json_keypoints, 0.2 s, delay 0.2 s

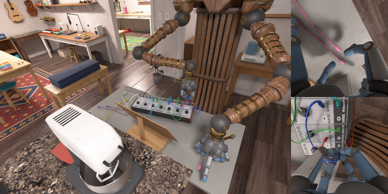R 382 -24 116, 0 0 -100, -85 53 0, 5, tips 0 -13 179, 13 1 179, 0 12 179, -12 0 178. L 774 282 59, 0 0 -100, -10 99 0, 44, tips 0 32 163, 146 0 158, 0 -32 163, -146 0 157. Base. Camera 1343 326 879, -62 -51 -59, -58 81 -9
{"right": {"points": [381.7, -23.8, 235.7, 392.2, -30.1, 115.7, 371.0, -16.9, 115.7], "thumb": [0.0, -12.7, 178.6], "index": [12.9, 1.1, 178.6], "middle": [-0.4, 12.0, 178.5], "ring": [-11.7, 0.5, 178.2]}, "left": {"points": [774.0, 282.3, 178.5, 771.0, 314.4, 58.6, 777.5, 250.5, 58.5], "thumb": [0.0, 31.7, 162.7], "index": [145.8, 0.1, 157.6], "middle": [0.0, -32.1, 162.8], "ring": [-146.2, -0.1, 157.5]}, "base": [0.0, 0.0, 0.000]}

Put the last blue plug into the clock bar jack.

{"right": {"points": [384.9, -25.5, 220.4, 393.4, -30.2, 100.4, 376.4, -19.7, 100.4], "thumb": [0.0, 9.7, 164.3], "index": [-18.3, 0.2, 156.4], "middle": [-0.4, -19.0, 155.5], "ring": [18.5, -0.4, 156.1]}, "left": {"points": [773.9, 282.3, 178.6, 771.0, 314.1, 58.7, 777.5, 250.8, 58.6], "thumb": [0.0, 31.0, 162.2], "index": [146.5, 0.1, 157.6], "middle": [0.0, -32.3, 163.4], "ring": [-145.6, -0.1, 157.8]}}
